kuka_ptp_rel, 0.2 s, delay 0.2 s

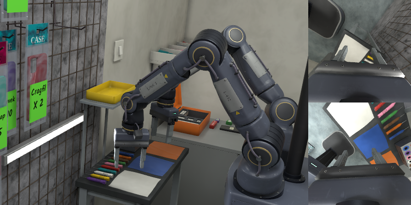R joints -17 47 21 90 -36 60 -7, 455 24 151, 0 4 -100, 89 -46 -1, 75. L joints 1 32 -3 100 -22 48 -46, 474 244 116, 1 -4 -100, 84 54 -1, 74. Torso joints 507. Base. Camera -66 1416 713, 36 -89 -28, -91 -40 10

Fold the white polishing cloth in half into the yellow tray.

R: PTP_REL {A1 0.22, A2 4.01, A3 0.84, A4 -2.66, A5 -2.00, A6 -0.64, A7 -6.64}
R: GRIP(66.7)
L: PTP_REL {A1 1.26, A2 1.35, A3 1.65, A4 0.01, A5 -0.94, A6 -0.73, A7 -5.42}
L: GRIP(66.0)
